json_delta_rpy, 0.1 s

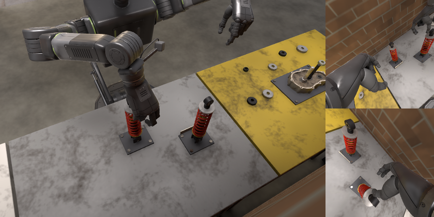R 611 -161 255, -29 -5 -96, 94 16 -30, 48, tips 17 17 125, 24 80 126, 6 80 126, -10 40 66, -21 39 60. L 523 201 349, -7 -25 -97, -97 26 0, 33, tips 15 -14 125, 15 -79 125, 6 -44 74, -10 -40 66, -22 -39 59. Base. Camera 983 -326 831, -49 31 -81, 49 87 3

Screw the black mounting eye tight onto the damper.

{"right": {"position": {"x": 0.9, "y": -4.0, "z": 0.1}, "grip": 0.58}}
